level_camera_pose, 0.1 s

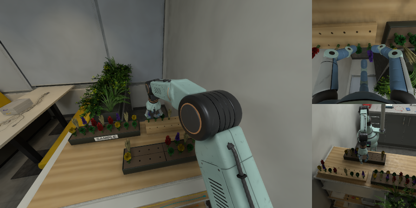R -20 460 576, -3 96 28, -93 -13 36, 41, tips 0 -29 146, 25 14 146, -25 14 146. Base. Camera 660, 0 54 84, 100 0 0
R495615394497596528407487536041t500500500i500500500m500500500 B500500500

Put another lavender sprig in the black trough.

R489614407495596529407485533041
